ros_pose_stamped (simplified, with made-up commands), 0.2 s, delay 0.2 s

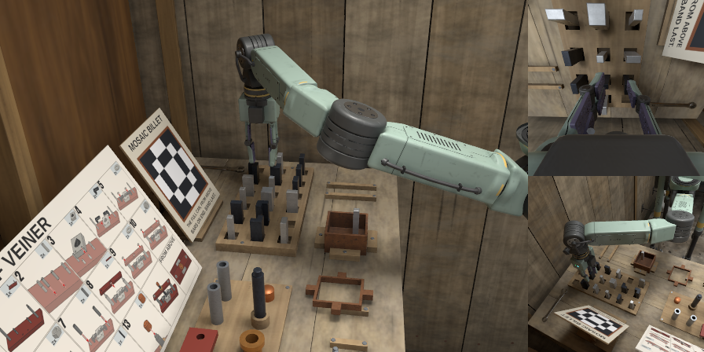R 773 -235 104, -1 0 -100, 100 0 -1, 36. Base. Camera 541 889 675, 18 -86 -48, -98 -18 -4
pose: {position: {x: 0.7734, y: -0.2345, z: 0.1043}, orientation: {x: -0.708, y: -0.706, z: 0.004, w: 0.004}}
gripper: {position: 0.0364}
base: {forward: 0.0000, left: 0.0000, turn_left: 0.000}

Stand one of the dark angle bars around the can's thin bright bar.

pose: {position: {x: 0.8022, y: -0.2548, z: 0.0956}, orientation: {x: -0.708, y: -0.706, z: 0.000, w: -0.001}}
base: {forward: -0.0001, left: 0.0001, turn_left: 0.000}
